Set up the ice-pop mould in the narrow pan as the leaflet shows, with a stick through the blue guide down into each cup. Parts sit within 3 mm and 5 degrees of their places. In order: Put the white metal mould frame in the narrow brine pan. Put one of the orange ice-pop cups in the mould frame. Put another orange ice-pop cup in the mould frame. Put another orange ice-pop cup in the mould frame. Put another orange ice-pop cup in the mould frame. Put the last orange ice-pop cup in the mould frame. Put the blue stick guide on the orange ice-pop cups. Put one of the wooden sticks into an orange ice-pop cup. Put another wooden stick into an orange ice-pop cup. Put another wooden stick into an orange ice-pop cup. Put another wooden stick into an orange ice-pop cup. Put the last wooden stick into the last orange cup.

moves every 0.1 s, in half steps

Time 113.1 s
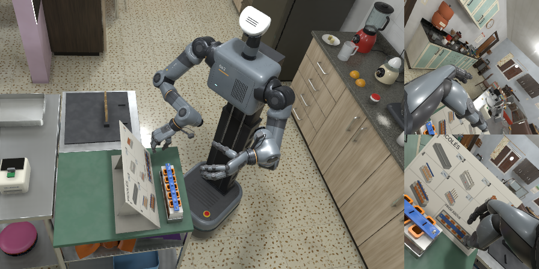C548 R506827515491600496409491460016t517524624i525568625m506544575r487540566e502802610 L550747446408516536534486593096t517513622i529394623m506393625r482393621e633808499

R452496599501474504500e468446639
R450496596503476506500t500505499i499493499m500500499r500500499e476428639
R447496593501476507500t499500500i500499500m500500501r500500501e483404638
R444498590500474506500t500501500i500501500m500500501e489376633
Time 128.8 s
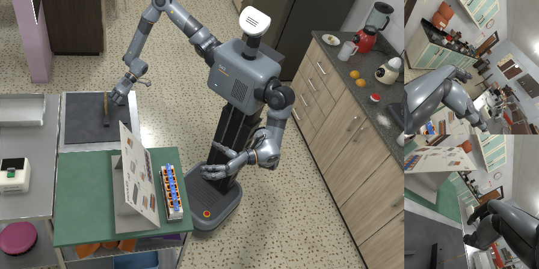C548 R445824578453585478475463410012t517526623i525566625m506543575r487540567e493714644 L550747446408516536534486593096t517513622i529394623m506393625r482393621e633808499

R449514542
R468524519
R484518506
hold
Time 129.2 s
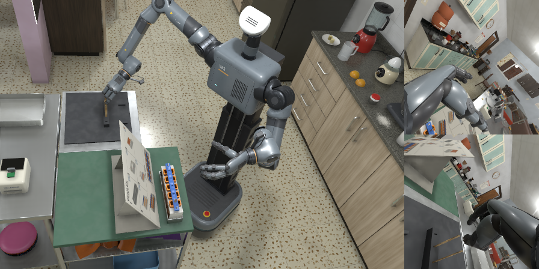C548 R437828584451584478475462411012t517526623i525566625m506543575r487540567e493720649 L550747446408516536534486593096t517513622i529394623m506393625r482393621e633808499

hold
hold
hold
R496518498t500502500i500497500
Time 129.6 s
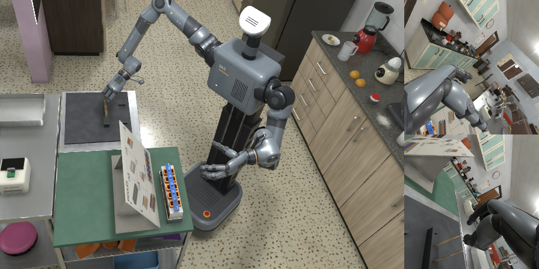C548 R437828584451584478475462411012t517526623i525566625m506543575r487540567e493720649 L550747446408516536534486593096t517513622i529394623m506393625r482393621e633808499

R490538498t500504500i500494500
R487544498
R489538497501500499500t500504501i500494500
R494522497i500494500
